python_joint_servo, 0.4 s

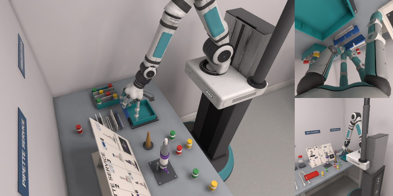R joints 7 22 136 0 -8 -8, 538 -59 113, 49 -6 -87, 87 2 49, 2, tips 0 -7 146, 95 -31 143, 6 8 147, -6 8 147, -91 -30 144. Torso joints 712. Base. Camera 730 696 947, -27 -65 -71, -92 39 0
arm.servo_j([0.124, 0.381, 2.376, 0.003, -0.139, -0.135])
arm.gripper.move(0.002)
arm.move_thumb(0.000, -0.007, 0.146)
arm.move_index(0.095, -0.031, 0.143)
arm.move_middle(0.006, 0.008, 0.147)
arm.move_ring(-0.006, 0.008, 0.147)
arm.move_little(-0.091, -0.030, 0.144)
torso.move(0.712)
base.move(0.000, 0.000, 0.000)

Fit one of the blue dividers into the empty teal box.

arm.servo_j([0.167, 0.299, 2.417, 0.047, 0.239, -0.223])
arm.gripper.move(0.000)
arm.move_thumb(0.000, 0.001, 0.142)
arm.move_index(0.099, -0.032, 0.140)
arm.move_middle(0.001, 0.001, 0.142)
arm.move_ring(0.001, 0.001, 0.141)
arm.move_little(-0.090, -0.029, 0.145)
